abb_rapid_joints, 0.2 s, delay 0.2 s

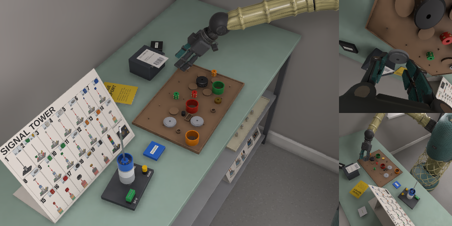R joints 127 44 41 91 -64 -33 2, 932 -293 106, 53 30 -79, -49 87 0, 49. Torso joints 518. Base. Camera 307 757 1122, 37 -57 -74, -84 -54 0
MoveAbsJ [126.7,44.0,41.0,90.6,-64.3,-32.9,2.2], vmax, fine, tool0;
g_MoveTo 48.8;
Set_torso [517.8];
Set_base [0.0,0.0,0.0];

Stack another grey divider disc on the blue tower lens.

MoveAbsJ [133.9,35.4,36.5,95.4,-67.4,-30.7,19.8], vmax, fine, tool0;
g_MoveTo 38.7;
